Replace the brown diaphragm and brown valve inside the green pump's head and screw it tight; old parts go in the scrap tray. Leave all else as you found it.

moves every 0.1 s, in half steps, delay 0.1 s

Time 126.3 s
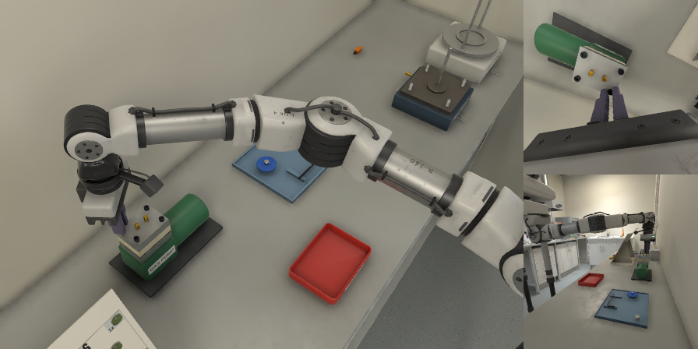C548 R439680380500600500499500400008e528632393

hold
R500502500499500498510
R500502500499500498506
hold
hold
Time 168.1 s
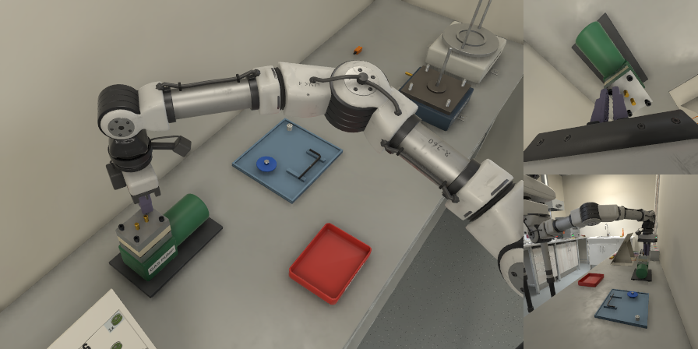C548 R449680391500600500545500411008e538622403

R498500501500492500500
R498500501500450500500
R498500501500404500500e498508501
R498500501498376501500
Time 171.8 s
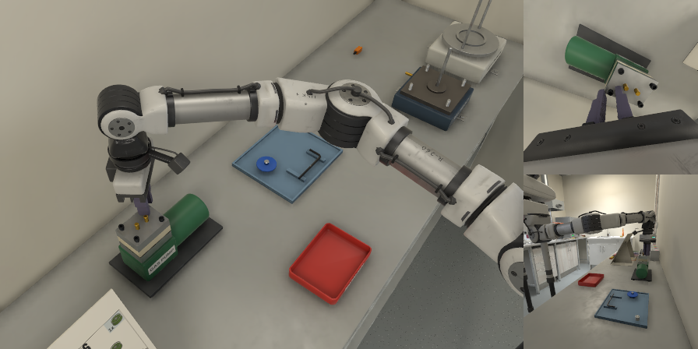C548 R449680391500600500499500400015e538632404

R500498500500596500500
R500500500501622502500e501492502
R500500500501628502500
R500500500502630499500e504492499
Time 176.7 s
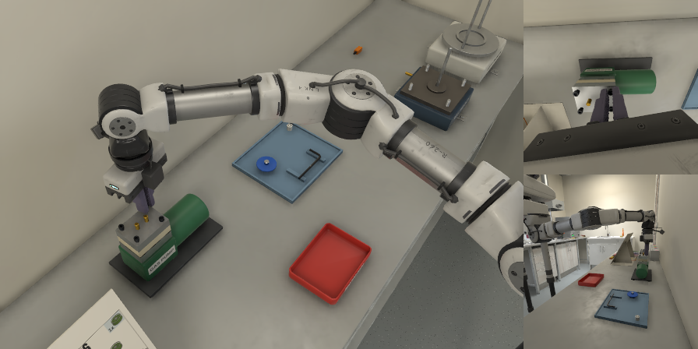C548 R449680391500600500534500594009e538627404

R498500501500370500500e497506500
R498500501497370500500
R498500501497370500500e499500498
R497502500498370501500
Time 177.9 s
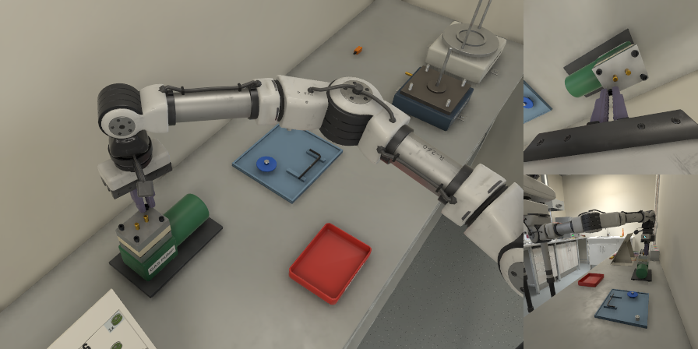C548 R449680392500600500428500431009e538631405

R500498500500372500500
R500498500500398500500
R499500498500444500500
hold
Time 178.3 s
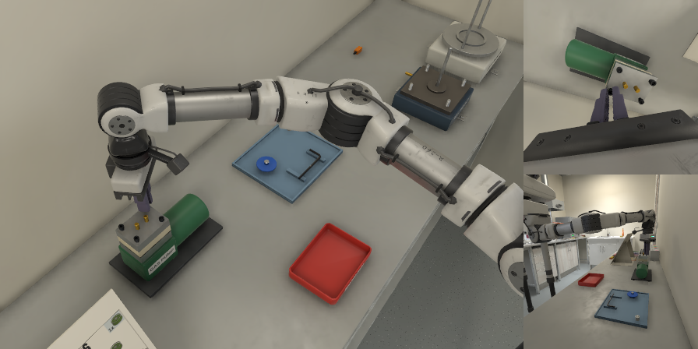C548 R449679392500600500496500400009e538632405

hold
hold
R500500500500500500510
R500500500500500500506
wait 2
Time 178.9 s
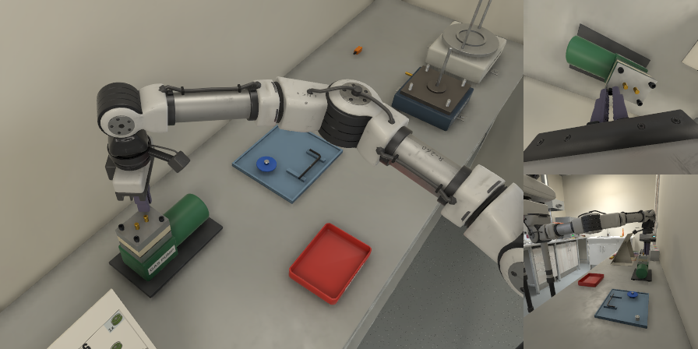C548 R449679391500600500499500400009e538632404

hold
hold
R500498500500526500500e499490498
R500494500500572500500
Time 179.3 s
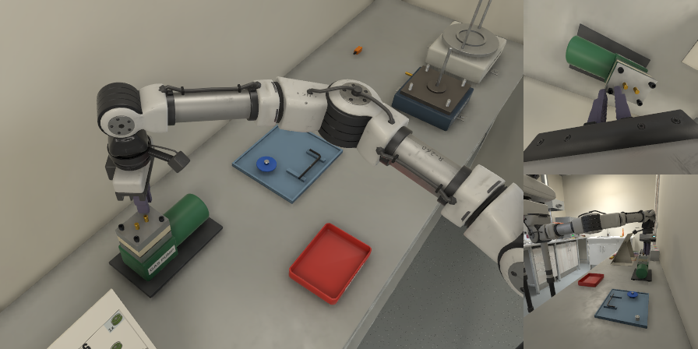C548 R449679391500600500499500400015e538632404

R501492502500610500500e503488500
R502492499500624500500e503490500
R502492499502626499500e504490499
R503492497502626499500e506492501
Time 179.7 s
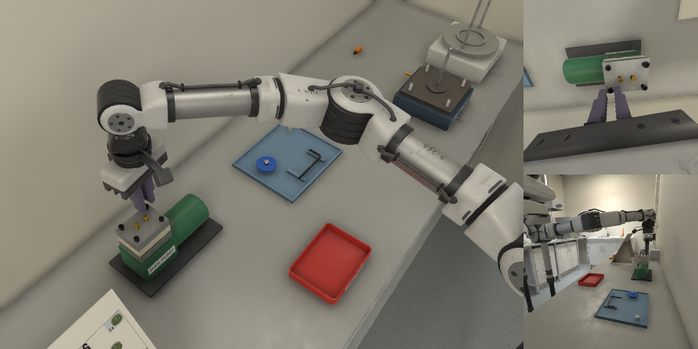C548 R449678392500600500440500420015e538630404

R505496496502626499500e507494502
R508498494500626500500
R511500491500626500500e509492508
R511500491502626499500e509486505
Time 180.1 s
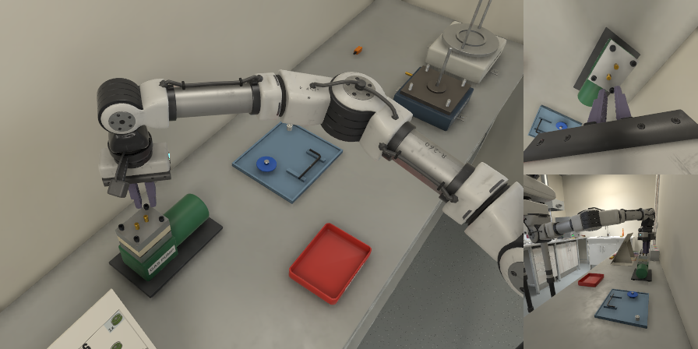C548 R450677391500600500400500495015e539629405

R512500493502626499500e511488507
R512500490500626500500e509492508
R514500492501626502500e510492510
R512498490502626499500e509488505
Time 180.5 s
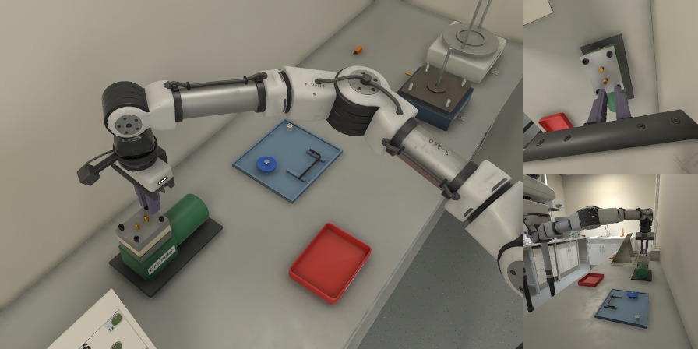C548 R452677389500600500432500573015e541626406

R511500491502626499500e508488504
R511500491500626500500e508486504
R511500491500624500500e509490505
R511500491500626500500e508486504
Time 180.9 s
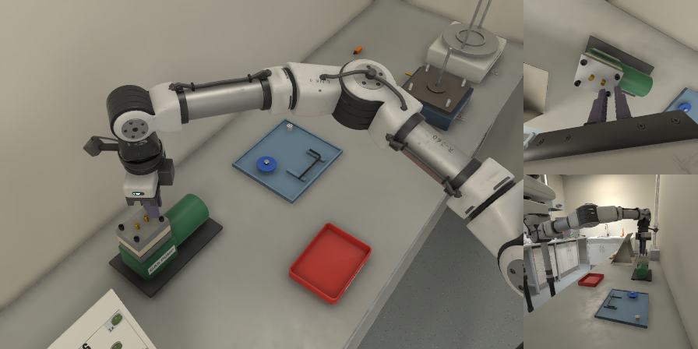C548 R454677387500600500512500599015e542624407

R509504492500626500500e504486502
R506506495500626500500e506486501
R504506499500626500500e503490500
R502508499503626500500
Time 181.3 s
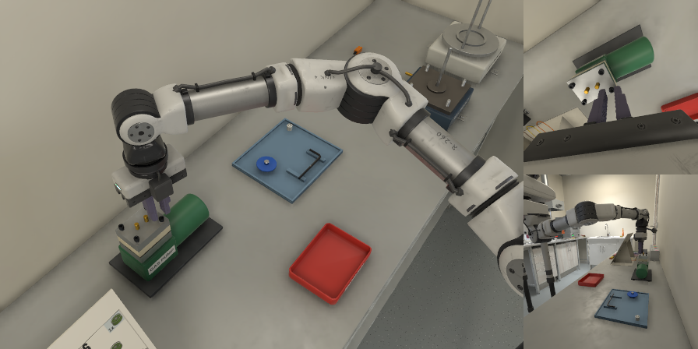C548 R456677385500600500584500555015e544621408

R500510500502626499500e502486496
R500512500500626500500e502484496
R498510501501626502500e502484496
R500510500501624502500e503488497
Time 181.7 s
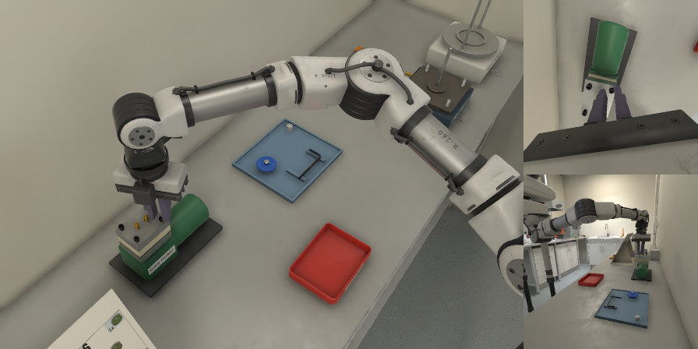C548 R456679385500600500596500471015e544619407

R500508500500598500500e502488496
R500504500500554500500
hold
hold
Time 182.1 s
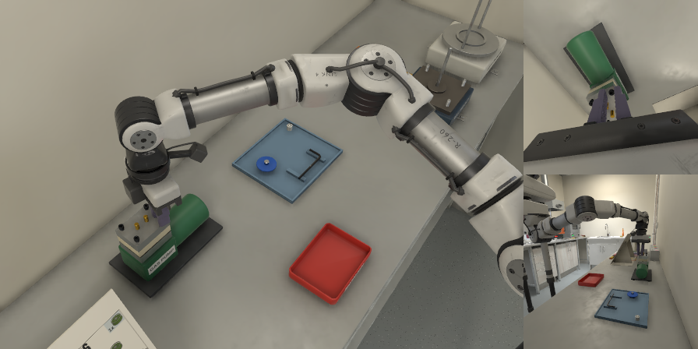C548 R457681385500600500558500418015e544616407

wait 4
R500500500500500500485
hold
hold
hold
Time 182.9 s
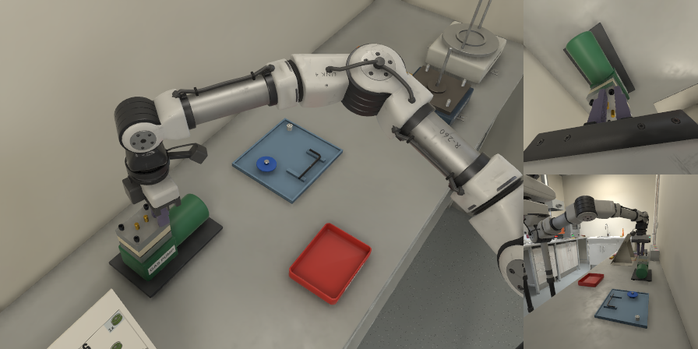C548 R456681385500600500557500418015e544616407

hold
hold
R500500503500474500500
R501500502500426500500
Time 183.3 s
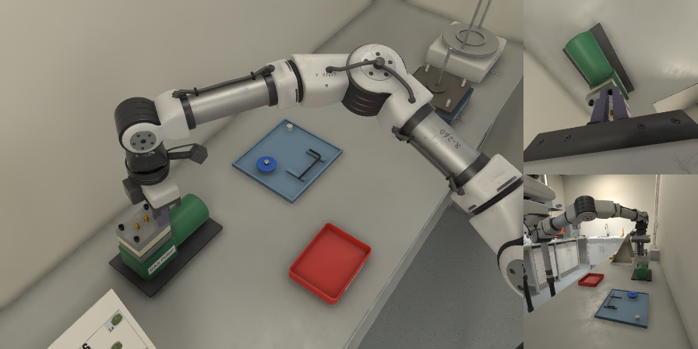C548 R457681385500600500558500419009e544616406

R501500502499388498500e499516506
R500500500499374498500
R500500500499372498500e501516504
R500500500497372500500
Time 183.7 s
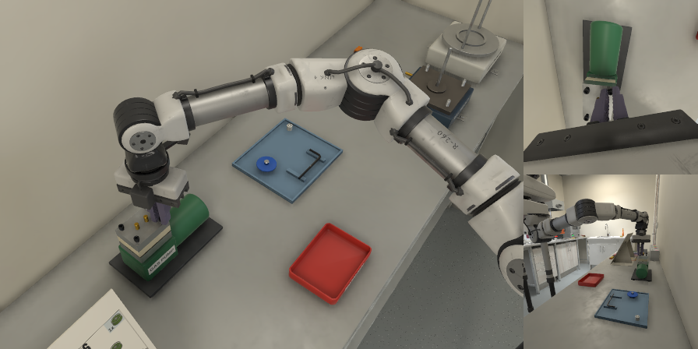C548 R457681385500600500598500480009e544619407

R501500502497372500500e501512504
R500500500497372500500
R500500500498372501500
R498500501498372501500e501514504
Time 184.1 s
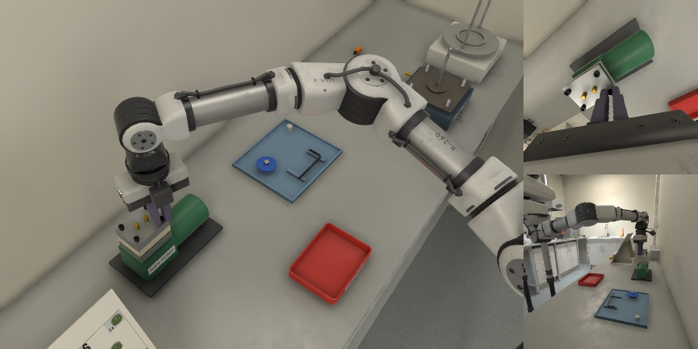C548 R457681385500600500577500564009e544623408

R498500501498372501500
R498500501500372500500e498510501
R499500498499372498500
R499500498497372500500e497508500
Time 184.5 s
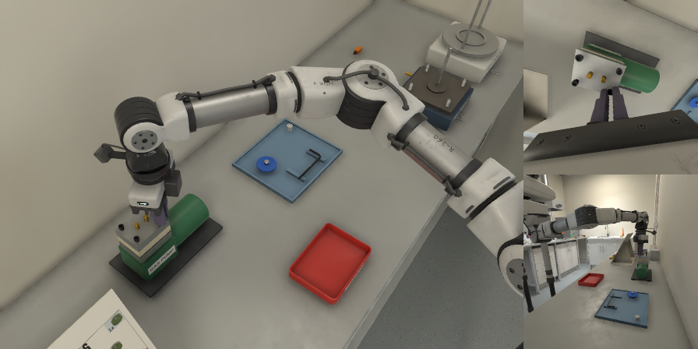C548 R457681385500600500500500600009e544626409

R499500498497372500500
R499502498498372501500e498508501
R499502498498372501500
R499502498497372500500e501508502
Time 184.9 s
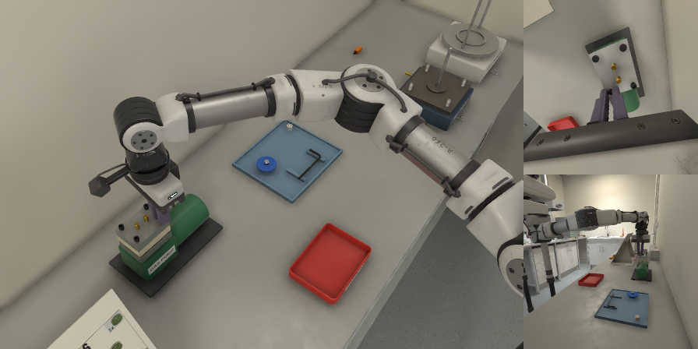C548 R457681385500600501422500563009e544628409

R499502498497372500500
R500502497497370500500e497506500
R500502497497370500500
R500502497497372500500e497506500
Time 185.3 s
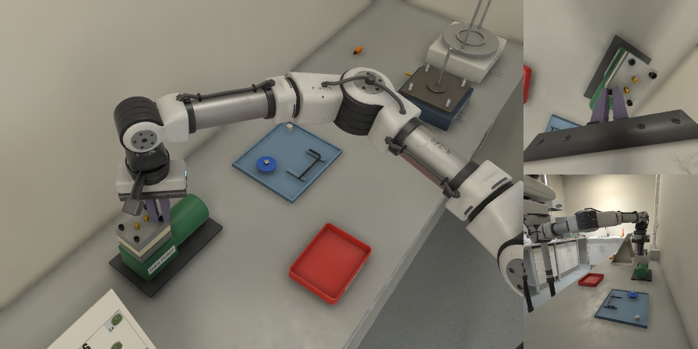C548 R457681385500600500402500479009e543630410

R500502497497372500500
R500502497497372500500e497508500
R500502497497372500500
R502502499497372500500e501506502
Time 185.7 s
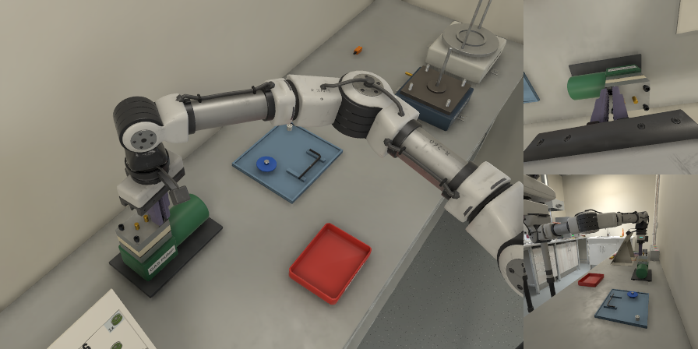C548 R457681385500600500454500411009e543631410

R502502499497398500500
R502502499499444498500
hold
R502502499500498500500
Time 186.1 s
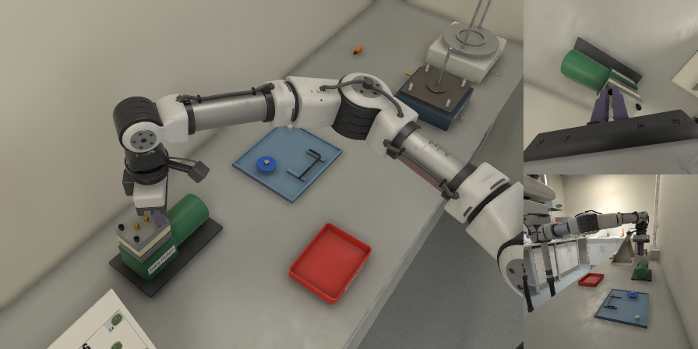C548 R457681385500600500511500401009e543633410

hold
hold
R502502499499502498510
R502502499499502498506
hold
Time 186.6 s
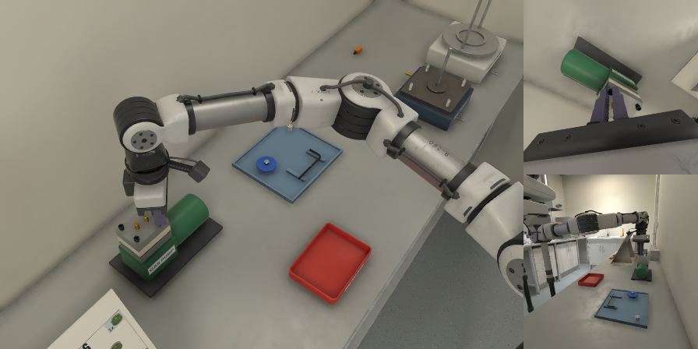C548 R457681385500600500511500401009e543633410

R502502499500500500500
R500500500500508500500
R501500502500550500500e500492500
R500500500502596499500
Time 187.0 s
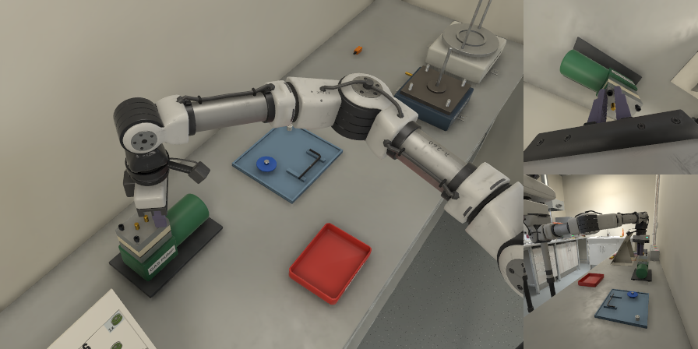C548 R457681385500600500509500400015e543633410

R500498500503622500500
R500498500503628500500e499490498
R501500502501628502500
R500500500500628500500e503488500
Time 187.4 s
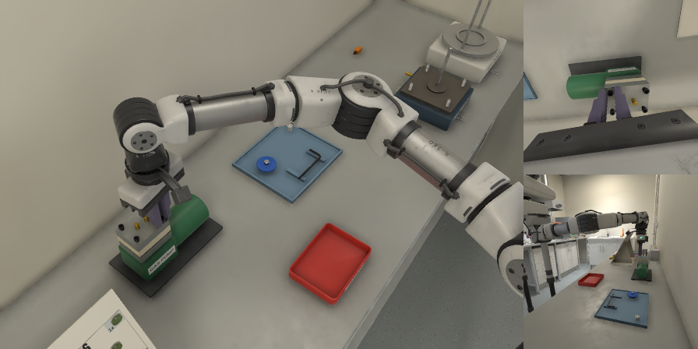C548 R457681385500600500439500421015e543632410

R500502500500628500500
R500500500502628499500e497490497
R500500500502628499500
R500498500503628500500e502488499
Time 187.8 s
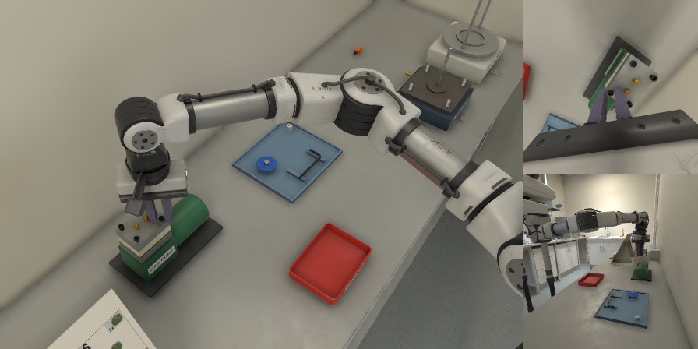C548 R457681385500600500400500497015e544630410

R500500500503628500500
R500500500502628499500e500486497
R499500498500628500500
R500500500500630500500e502486499
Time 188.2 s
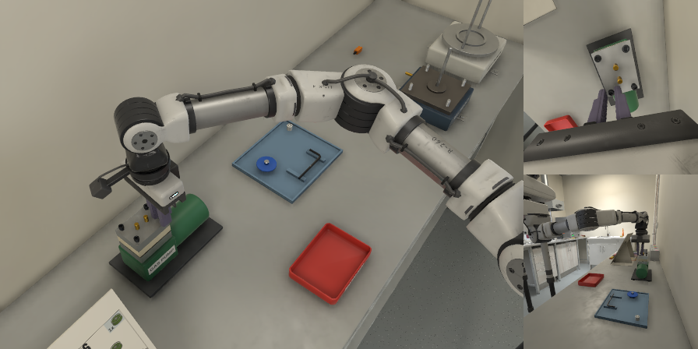C548 R457681385500600500435500576015e544628410

R500500500503630500500
R501500502503628500500e500486497
R500500500502628499500
R500500500500628500500e500486497
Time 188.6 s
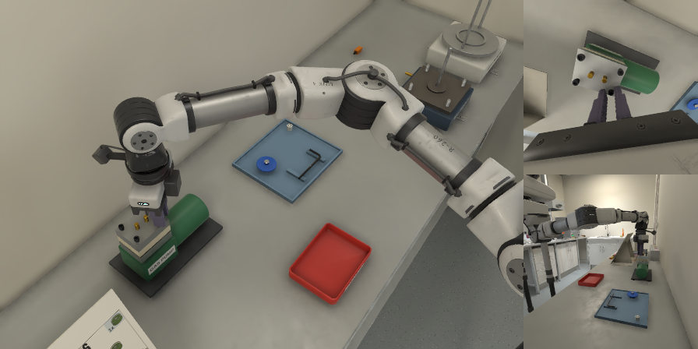C548 R457681385500600500518500598015e544626409

R500498500501628502500
R500498500503628500500e502480496
R500502500502628499500
R500500500500628500500e502482496
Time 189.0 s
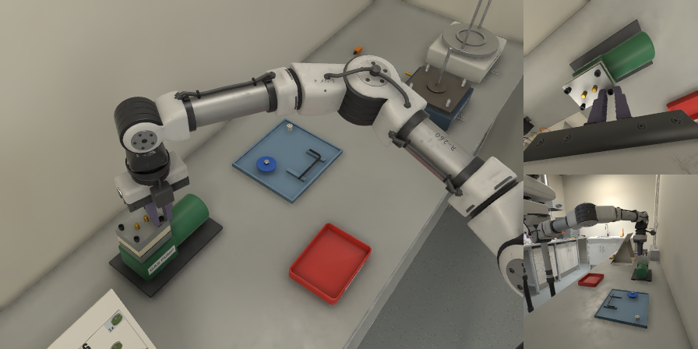C548 R457681385500600500588500548015e544623409

R500500500501628502500
R498498501503628500500e502478493
R500500500502628499500
R500500500501620502500e501480494
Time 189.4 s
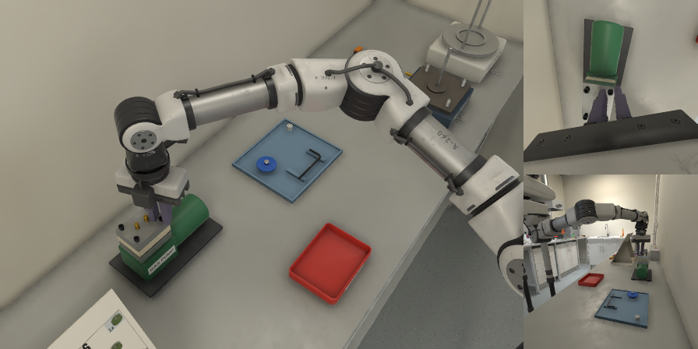C548 R457681385500600500593500462015e544619407

R500502500501580502500
R500498500500534500500
R500500500
hold
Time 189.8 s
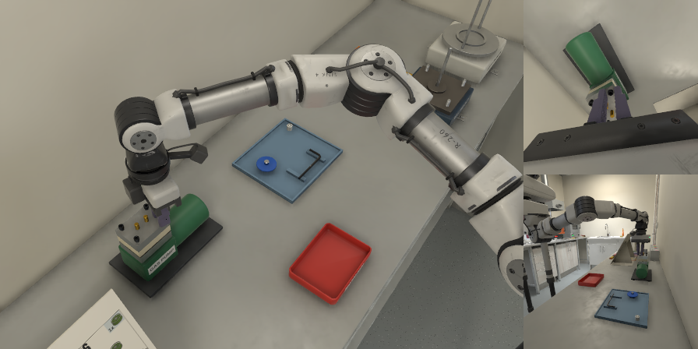C548 R457681385500600500557500418015e544617407

hold
R500500500500500500485
hold
hold
hold
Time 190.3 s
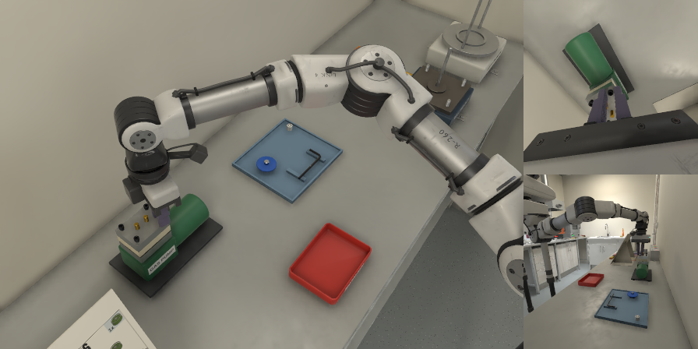C548 R457681385500600500557500418014e544617407

hold
hold
R500500500500472500500
R500500500500426500500e500508503
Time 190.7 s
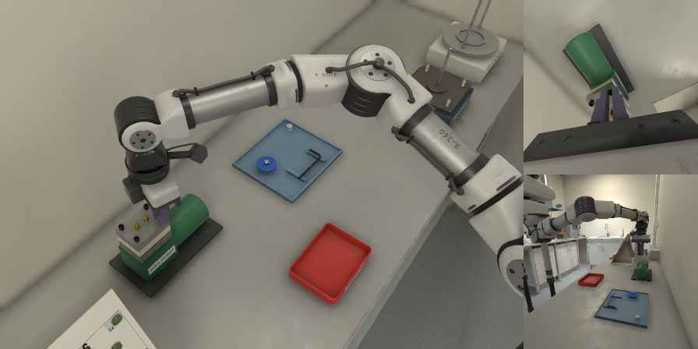C548 R457681385500600500557500418008e544617407

R500500500500388500500
R500500500497374500500e499516506
R500500500497372500500
R500500500497372500500e498516504
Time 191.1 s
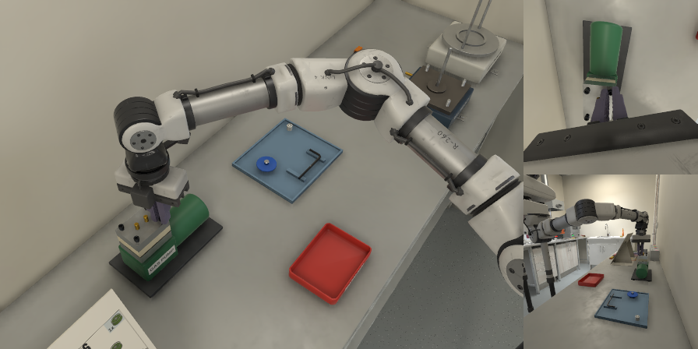C548 R457681385500600500598500480008e544620408

R500500500498372501500
R500500500497372500500e500514503
R500500500499372498500
R500500500500372500500e500512503
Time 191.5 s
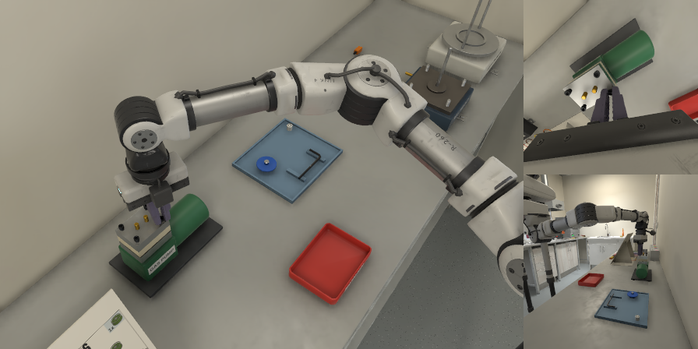C548 R457681385500600500578500563008e544623409

R500500500498372501500
R500500500497372500500e500512503
R500500500499372498500
R500500500499372498500e497512500
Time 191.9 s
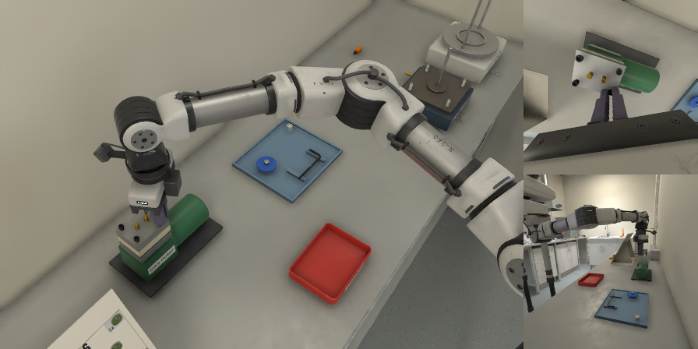C548 R457680385500600500500500600008e544626409

R499500498497372500500e497510500
R499500498497370500500
R500502500498370501500e500510503
R500502500498372501500
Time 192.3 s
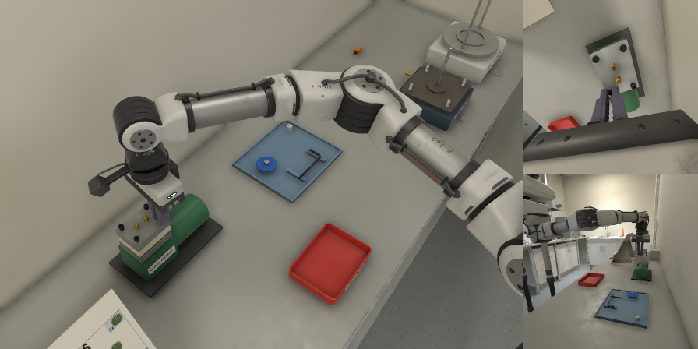C548 R457680385501600500422500563008e543628409

R500502500497372500500e501506502
R499502498497372500500
R500502497497372500500e501508502
R500502497497372500500
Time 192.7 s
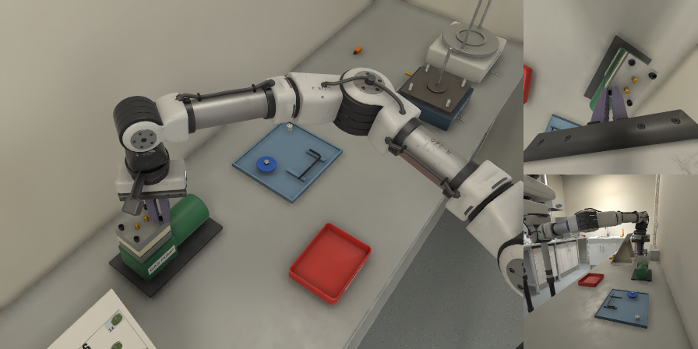C548 R457680385500600500402500479008e543630410

R502502499497372500500e501506502
R502502499497370500500
R502502499497370500500e497504500
R502502499497372500500
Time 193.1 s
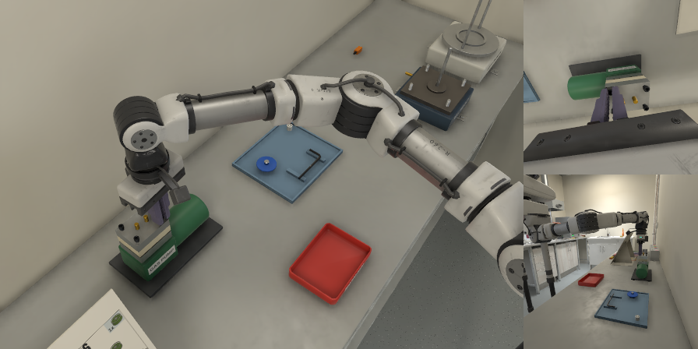C548 R457680385500600500455500411008e543632410

R502502499497398500500
R502502499499446498500
R502502499500484500500
hold
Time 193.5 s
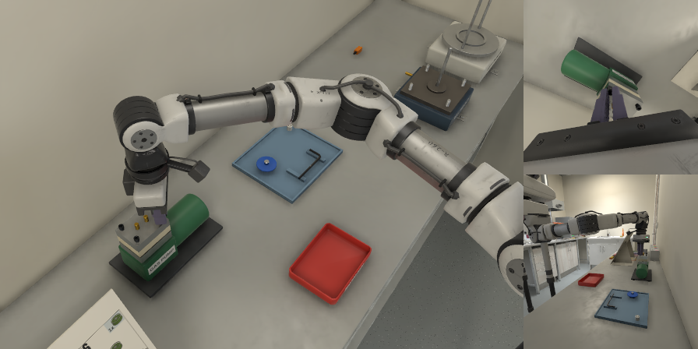C548 R457680385500600500510500401008e543633410

hold
R502502499499500498510
R502502499499500498507
hold
hold
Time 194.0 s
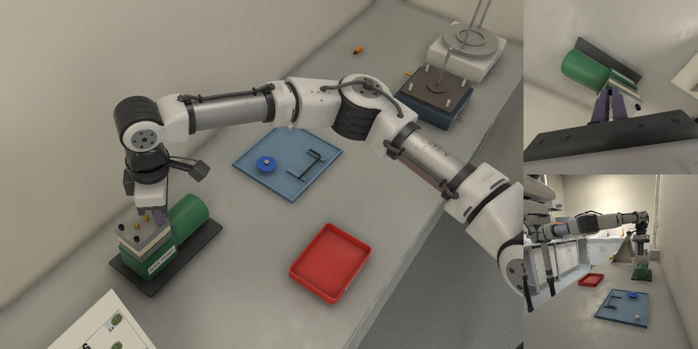C548 R457680385500600500511500401010e543633410

R500500500500510500500e503492500
R498500501500550500500e503492500
R498498501503596500500
R500498500502622499500e499494498
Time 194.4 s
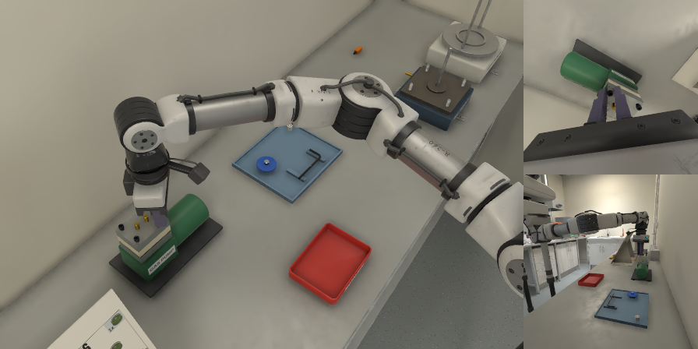C548 R457681385500600500499500400015e543632410

R502500499502628499500
R500500500503628500500e502486499
R500500500503628500500
R500500500503628500500e502488499
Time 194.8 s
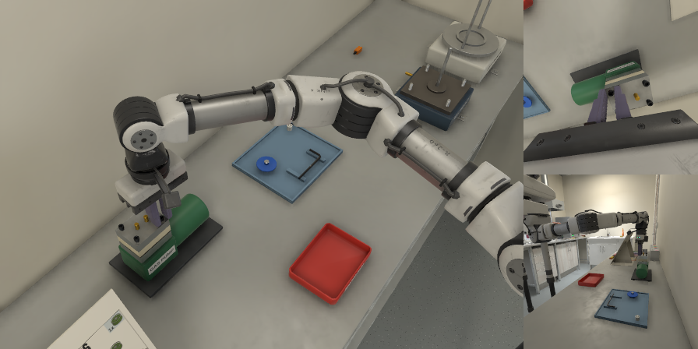C548 R457681385500600500423500436015e543631410

R500500500500628500500
R500500500500628500500e503490500
R500500500500628500500
R500500500503628500500e502486499
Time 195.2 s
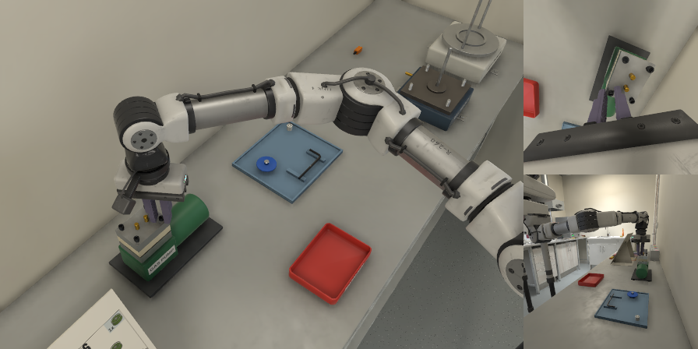C548 R457681385500600499402500519015e543630410

R500500500503628500500
R500500500502630499500e500488497
R500500500500630500500
R498500501502628499500e499486496
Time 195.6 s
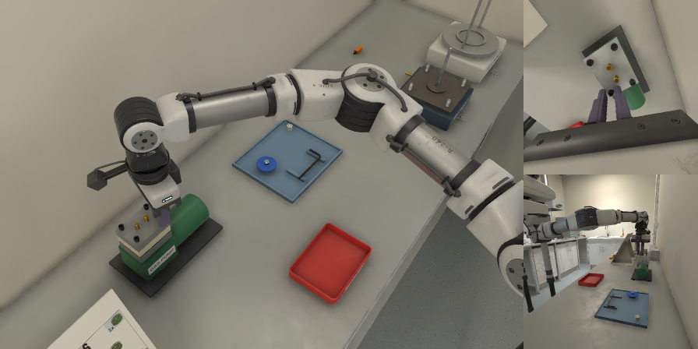C548 R457681385500600500453500588015e544627409

R500500500502628499500
R500498500503628500500e503484497
R500500500501628502500
R500500500501628502500e504484499
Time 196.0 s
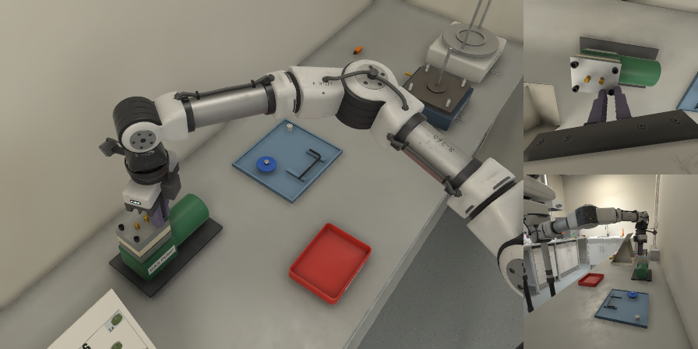C548 R457681385500600500539500592015e544625409

R500500500500628500500
R500500500502628499500e501482494
R500500500502628499500
R500498500503628500500e501480494
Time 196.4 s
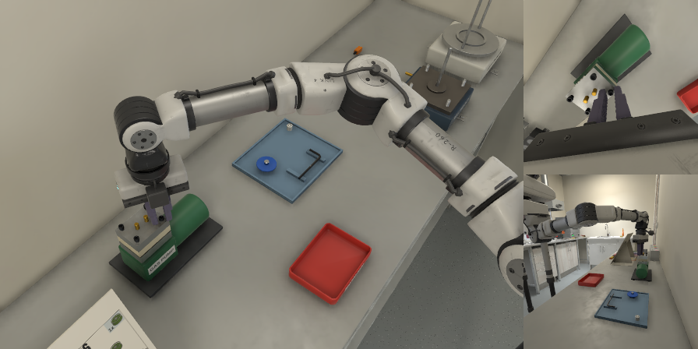C548 R457681385500600500596500528015e544622408

R500500500501628502500
R500500500501628502500e503478495
R501500502500620500500
R500498500500580500500
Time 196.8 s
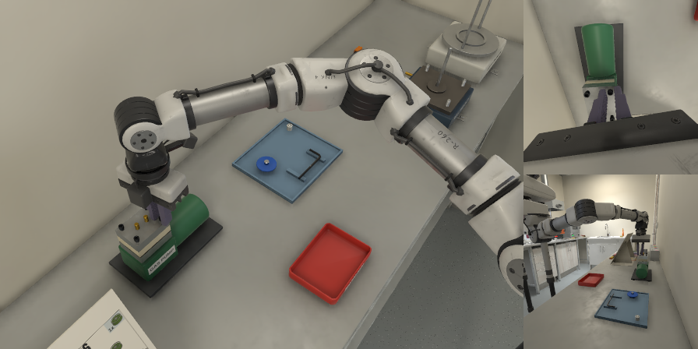C548 R457681385500600500582500443015e544619407

R500500500500534500500
hold
hold
R500500500500500500485
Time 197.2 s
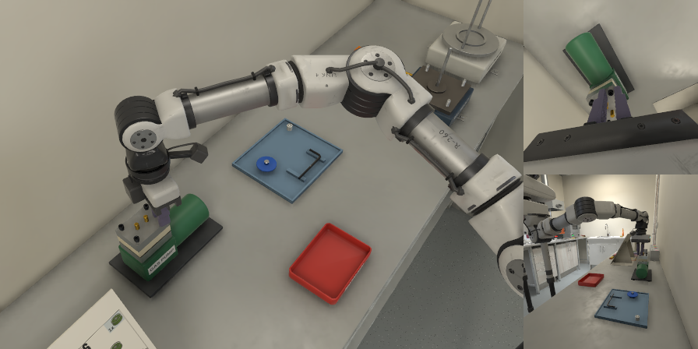C548 R457681385500600500557500418015e544618407

hold
hold
hold
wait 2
R500500500500492500500
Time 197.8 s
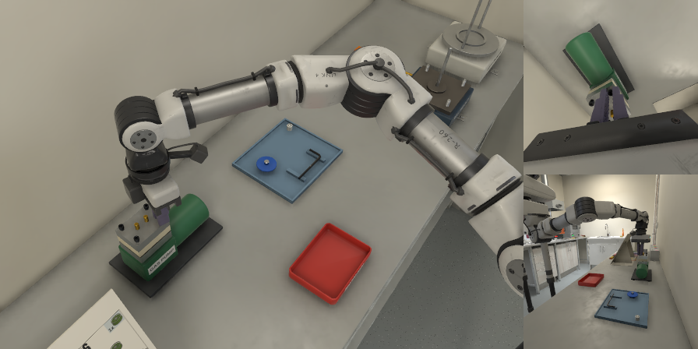C548 R457681385500600500557500418009e544618407

R500500500500450500500e498504501
R500500500500404500500
R500500500499378498500e497514503
R500500500497372500500
